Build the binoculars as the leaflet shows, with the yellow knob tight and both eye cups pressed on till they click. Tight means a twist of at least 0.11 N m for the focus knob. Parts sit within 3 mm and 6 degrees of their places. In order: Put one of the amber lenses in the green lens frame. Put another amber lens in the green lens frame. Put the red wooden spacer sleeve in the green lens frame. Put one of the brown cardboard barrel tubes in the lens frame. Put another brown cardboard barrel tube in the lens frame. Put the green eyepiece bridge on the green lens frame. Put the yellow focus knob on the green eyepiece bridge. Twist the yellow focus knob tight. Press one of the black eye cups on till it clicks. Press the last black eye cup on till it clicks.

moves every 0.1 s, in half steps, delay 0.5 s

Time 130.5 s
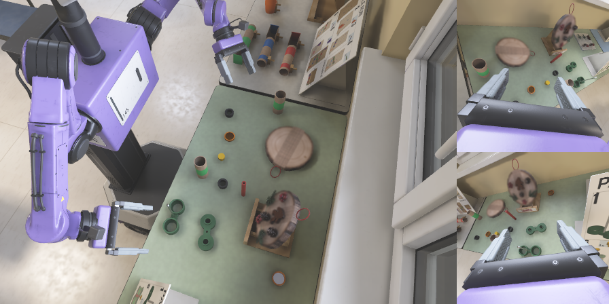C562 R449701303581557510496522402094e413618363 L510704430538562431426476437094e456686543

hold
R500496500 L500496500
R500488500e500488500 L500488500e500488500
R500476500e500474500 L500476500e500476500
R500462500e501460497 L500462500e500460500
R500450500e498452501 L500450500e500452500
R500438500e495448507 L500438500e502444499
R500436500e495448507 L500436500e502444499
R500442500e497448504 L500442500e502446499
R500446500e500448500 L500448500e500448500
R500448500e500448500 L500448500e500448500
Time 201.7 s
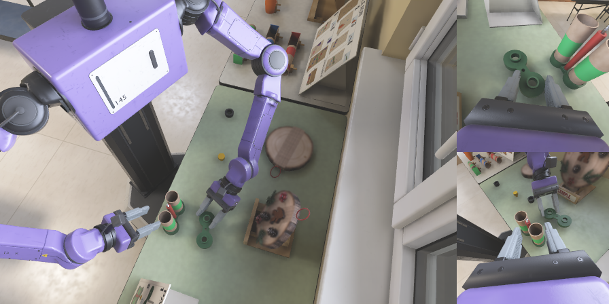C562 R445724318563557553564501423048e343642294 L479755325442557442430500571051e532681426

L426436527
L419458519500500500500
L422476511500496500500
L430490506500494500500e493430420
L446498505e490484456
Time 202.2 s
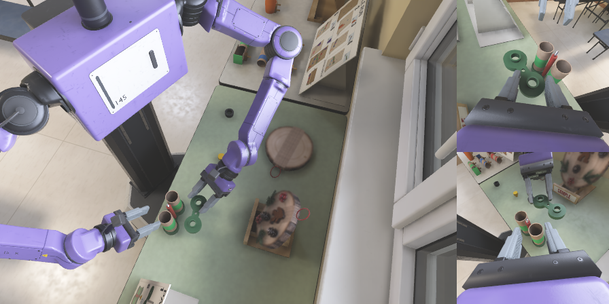C562 R445724318563557553564501423048e343642294 L471733333434557451441500581051e541664428

L468504504501496502500e493518490
L486508503e497532511
Le499516507
hold
hold
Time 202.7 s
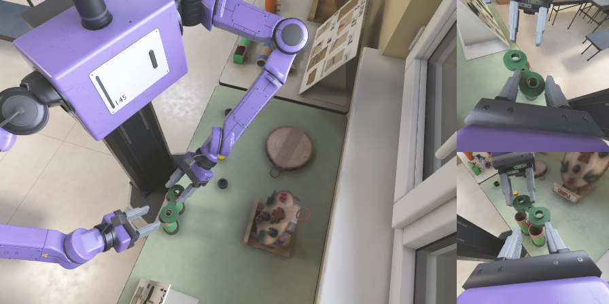C562 R445724318563557553564501423048e343642294 L455726336435558451440501580051e541652416

hold
hold
hold
hold
L500502500
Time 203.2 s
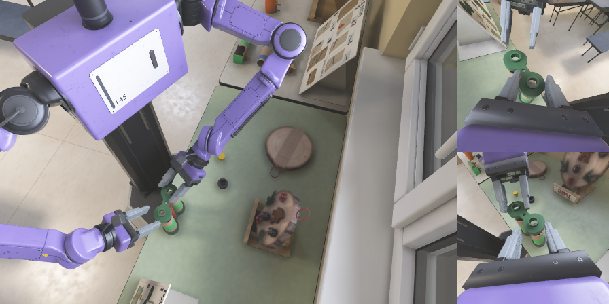C562 R445724318563557553564501423048e343642295 L452727337435557450439500579051e541656417

L500506500
L500514500
L500520500
L500524500
L500526500
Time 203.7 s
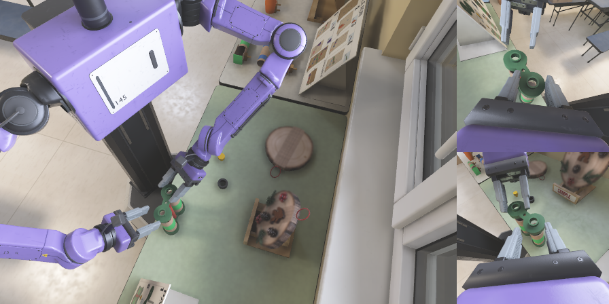C562 R445724318563557553564501423048e343642295 L452727337435557450439500579051e541656417

L500526500
L500524500
L500518500
L501512502
L501510502500500500500
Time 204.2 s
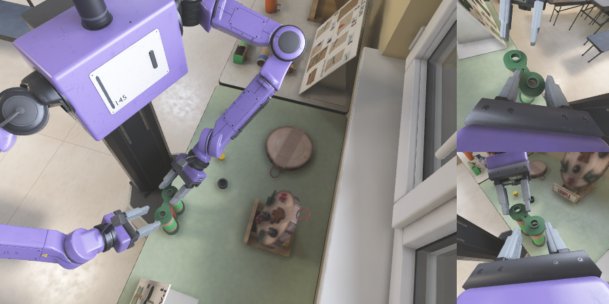C562 R445724318563557553564501423048e343642295 L452730337435557450439500579051e540658416

hold
hold
hold
L500504500504500495500
L500502500506500494500
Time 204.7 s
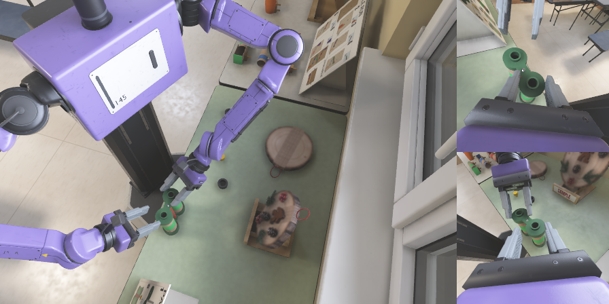C562 R445724318563557553564501423048e343642294 L452734337435557450439500579051e539659415

L500500500509500491500
L500498500509500488500
L500494500511500487500
L500492500511500487500
L499492498509500488500
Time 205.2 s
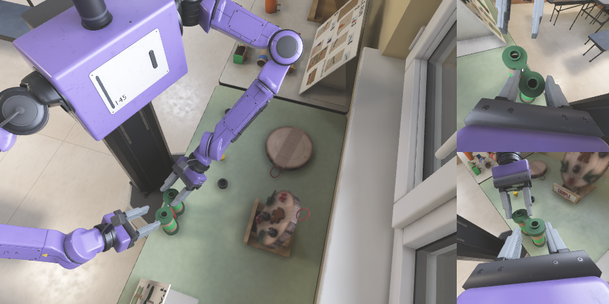C562 R445724318563557553564501423048e343643294 L452734337435558450439501579051e539660415

L499494498506500490500
L500496500
hold
hold
hold
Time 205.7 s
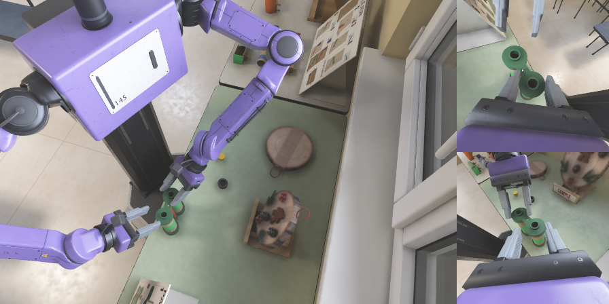C562 R445724318563557553564501423048e343643295 L452733337441567455439500580051e539660414

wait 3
L500500500502500499500
L500500500504500498500
L500502500504500495500
L500502500504500495500
L500504500
L500506500501500497500
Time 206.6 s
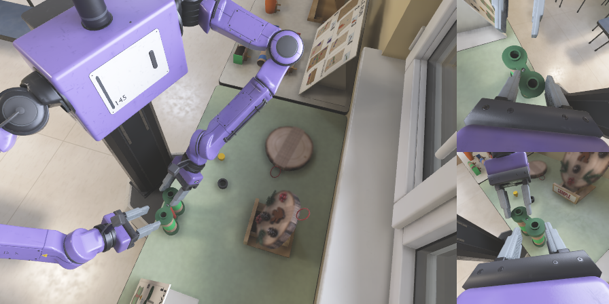C562 R445724318563557553564501423048e343642295 L452733337443569456439501579051e538659413

L501510502
L499512503
L501510502
L500512500
L500512500
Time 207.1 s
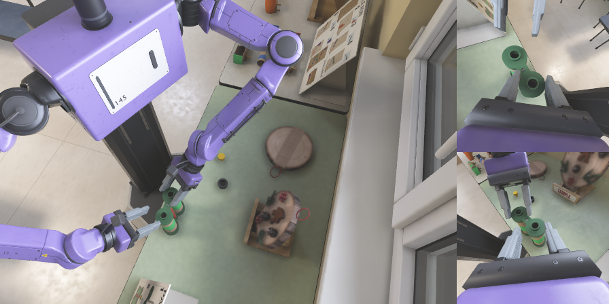C562 R445724318563557553564501423048e343642295 L452733337445572458439500579051e538658412

hold
hold
hold
hold
hold
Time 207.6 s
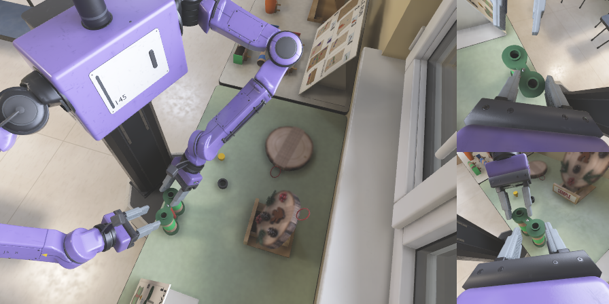C562 R445724318563557553564501423048e343642294 L452734337445571457439501579051e538659412

hold
L501508502
L499506503
L499502503
L499496503
L499494503
L500492500
L500494500
hold
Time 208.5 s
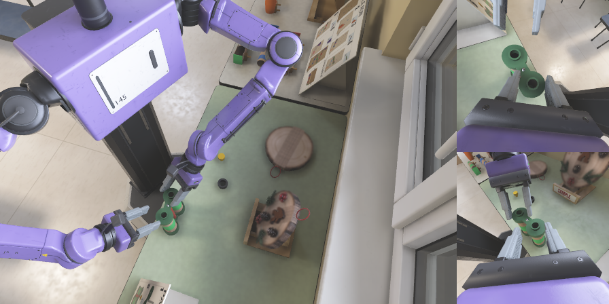C562 R445724318563557553564501423048e343643295 L452734337445571457439501579051e538659412

hold
hold
hold
hold
hold
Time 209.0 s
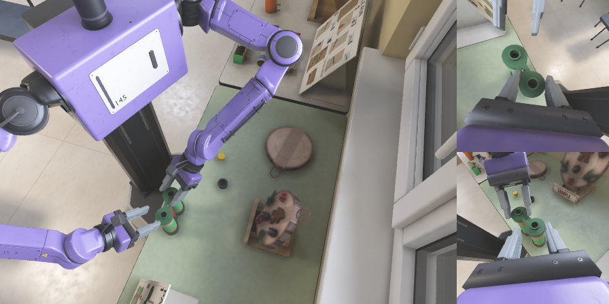C562 R445724318563557553564501423048e343642295 L452733337445572458439500579051e538658412

L500500500502500499500
L500500500503500496500
L500502500504500495500
L500502500503500494500
L503504501
L503506501
L500508500502500499500
L500510500
L500510500
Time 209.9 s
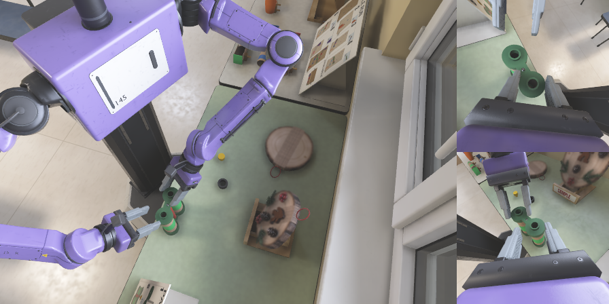C562 R445724318563557553564501423048e343642295 L452733337447574459439500579051e538657411

L500508500
hold
L500502500
hold
hold
